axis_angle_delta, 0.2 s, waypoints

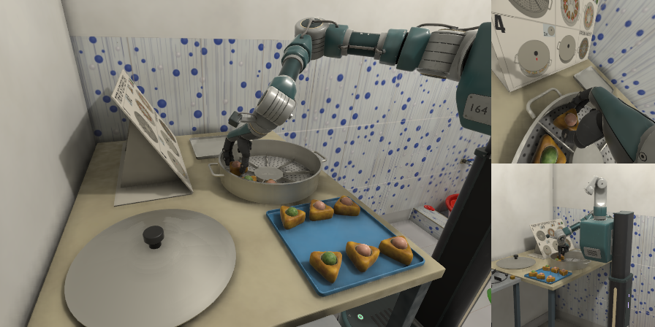R 549 -328 845, 7 -1 -100, 30 -95 3, 41, tips 15 19 125, 23 76 126, 6 75 125, -10 41 61, -22 40 55. Base. Camera 787 320 1194, -34 -83 -45, -93 37 3

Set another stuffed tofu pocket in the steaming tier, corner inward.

position: -0.1 0.0 -0.7; gripper: 2.7; thumb: 0.0 0.3 -0.1; index: 0.0 -0.2 0.0; middle: 0.0 -0.1 0.0; ring: 0.0 0.0 0.0; little: 0.0 0.0 0.0
base: 0.0 0.0 0.0
